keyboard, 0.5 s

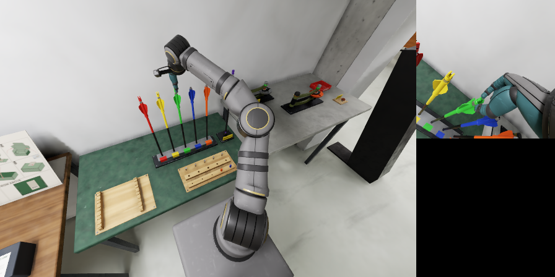R -140 376 606, 0 100 1, -35 -1 94, 8, tips 12 25 105, 13 54 106, 6 37 61. Base. Camera 825, 0 76 65, 100 0 0

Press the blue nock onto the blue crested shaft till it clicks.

> d1 r12 s2
